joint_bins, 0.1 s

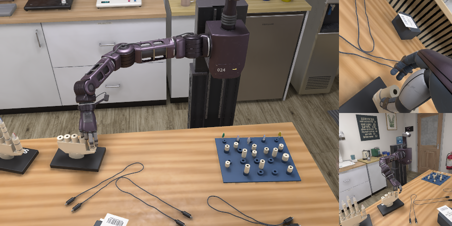R joints 104 83 -108 56 116 -56 -42, 453 -595 978, 2 -3 -100, 99 11 2, 41, tips 12 12 104, 20 67 105, 5 66 105, -8 35 51, -18 33 46. Torso joints 647. Base. Camera 1410 -391 1877, -77 7 -63, 9 100 0

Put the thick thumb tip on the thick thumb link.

129 133 130 152 112 131 151 132 128 128 128 128 128 128 128 128 128 128 127 129 128 128 129 128 128 128 128
